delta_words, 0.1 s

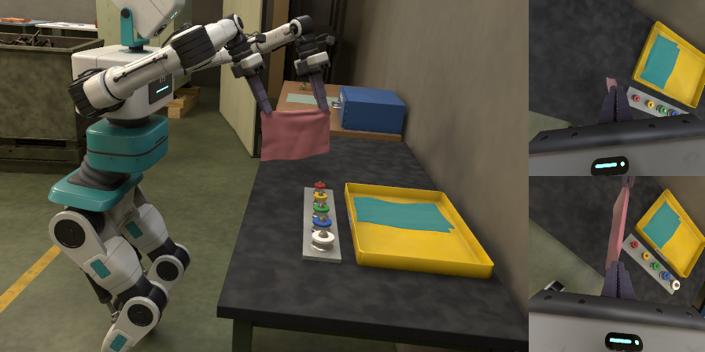R 28 316 1364, 46 89 -2, 43 -25 -87, 3. L 212 318 1456, 35 93 -14, 43 -29 -86, 3. Base. Camera 567, 2 36 93, 100 -7 0

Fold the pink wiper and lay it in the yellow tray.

R away 1 open 3 L down 1 away 1 close 3 B473501471
